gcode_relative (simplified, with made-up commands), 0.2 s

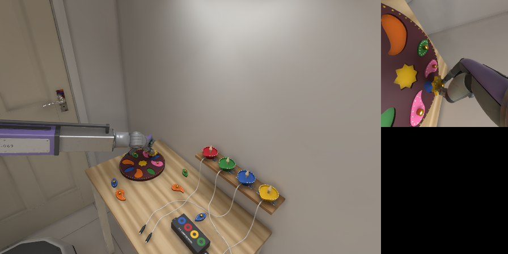R 798 -119 64, 55 -19 -82, 32 95 0, 0, tips 15 39 121, 16 61 122, 7 32 75, -8 29 66, -16 31 57. Base. Camera 293 -934 825, 59 61 -53, 75 -66 8

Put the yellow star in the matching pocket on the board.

G91 G1 X-39.0 Y-3.3 Z-2.8 A0.0 B-0.1 C-3.8 S0.4
M100 (middle) 0.0 -0.2 -1.2
M100 (little) -1.0 0.3 -0.4
